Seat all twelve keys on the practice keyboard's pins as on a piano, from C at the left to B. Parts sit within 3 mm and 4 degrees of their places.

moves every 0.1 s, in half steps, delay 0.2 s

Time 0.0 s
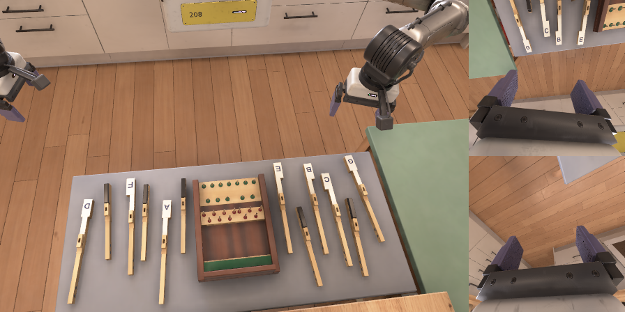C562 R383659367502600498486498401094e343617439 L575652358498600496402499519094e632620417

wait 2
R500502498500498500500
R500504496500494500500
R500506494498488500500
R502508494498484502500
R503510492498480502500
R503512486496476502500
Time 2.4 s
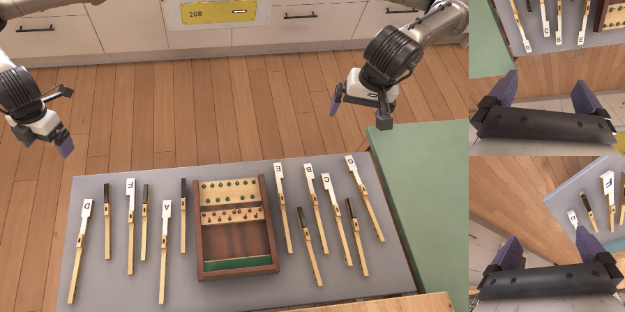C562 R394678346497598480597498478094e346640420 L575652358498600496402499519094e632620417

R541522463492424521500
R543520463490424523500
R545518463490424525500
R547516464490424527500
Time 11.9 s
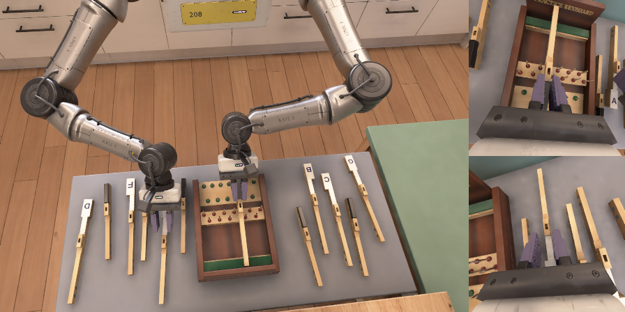C562 R462706304503568427400500495023e389670377 L511698323507568428401499489012e585653378

R500508496 L500510500
R500508496 L500512500
R498510498 L500512500
R498510498 L500510502
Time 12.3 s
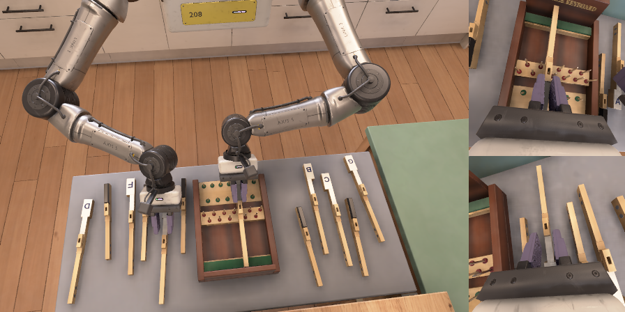C562 R462708304504568427400500495023e389671377 L511700323507568427401499489012e584654378

R500508498 L500510502
R502506498 L500506500
hold
R500500500
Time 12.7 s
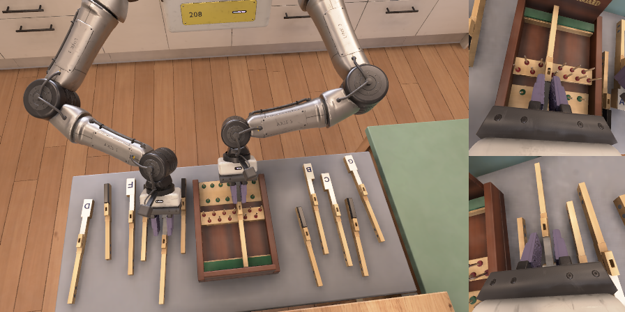C562 R462710303503568427400500495023e390672377 L510703323507568428401499489012e584655379

hold
R500500500500500500477 L500500500500500500510
L500500500500500500504
hold
hold
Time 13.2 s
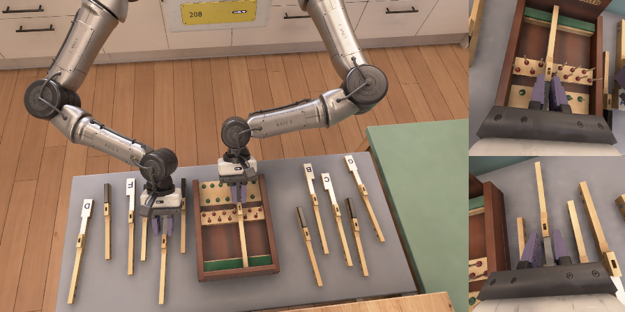C562 R462711303504568427400500495023e390672377 L510703323508568427401499489012e584656379

hold
hold
R500496500 L500496500
R500476502 L500478502
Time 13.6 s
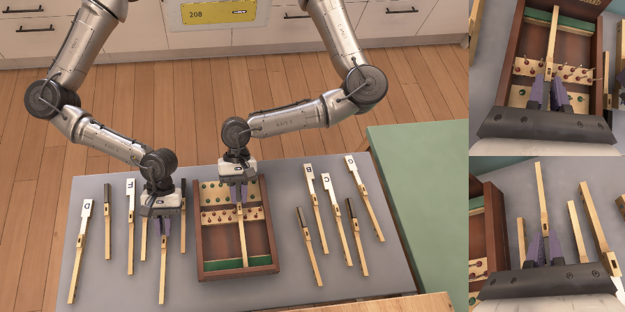C562 R462711303504568427400500495011e390672377 L510703323508568427401499489016e584656379

R500452504 L504460504500500500507
R501434508 L514458505
R505430512500498500500 L529468508
R522444530500496500500 L559484513
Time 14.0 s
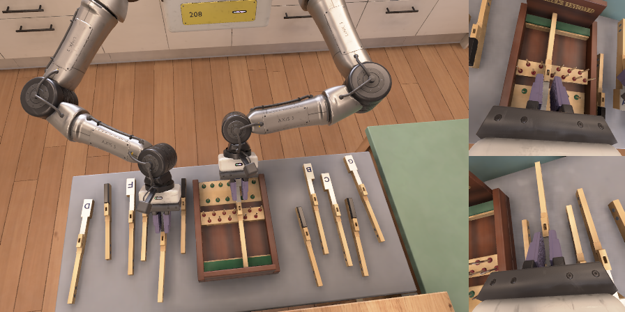C562 R462704304504568427400500495011e389670376 L511697323507568427401499489016e585653378

R540464549500494500500 L583496517
R559478565500494500500 L597502520
R569486568500494500500 L601504520500498500500
R576492548500494500500 L599508520
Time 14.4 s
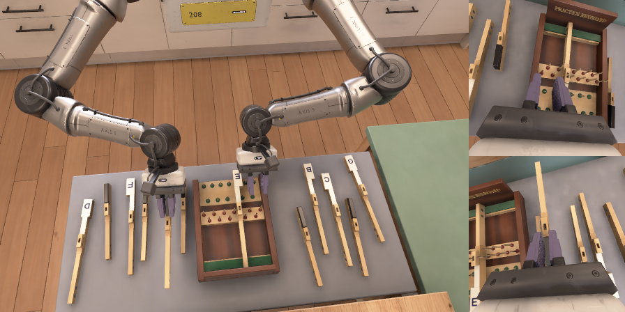C562 R468693312506568427400500492011e388666375 L525694326507568427401499489023e596650383

R584498525 L597512522
R582500508 L596514524
R570500503 L594516525e569488568
R544506499 L579522520
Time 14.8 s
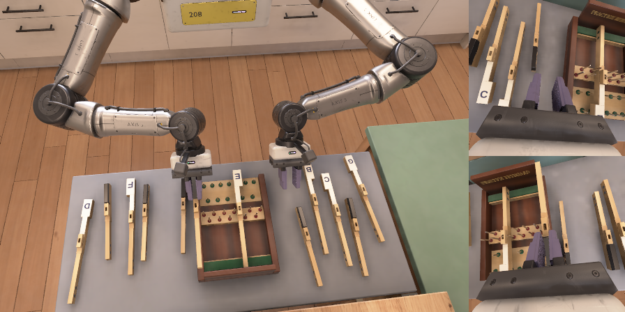C562 R485691321508568427401500488011e399669370 L546696331508568427401499488023e614649395

R518510497 L555528512
R504510498 L530526504
R500506498 L512520499
L506512496
